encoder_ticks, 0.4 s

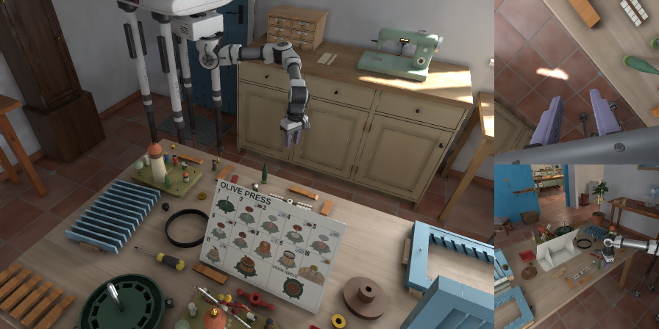R joints -31 99 96 84 80 85 -37, 814 -106 171, 0 -1 -100, -26 -97 1, 36. Torso joints 683. Base. Camera 1361 -1086 972, -48 60 -64, 77 64 2
1692,3178,3138,3000,2956,3015,1631,36,683,0,0,2048

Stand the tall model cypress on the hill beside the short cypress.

1690,3179,3137,3004,2956,3015,1628,36,683,75,44,2004
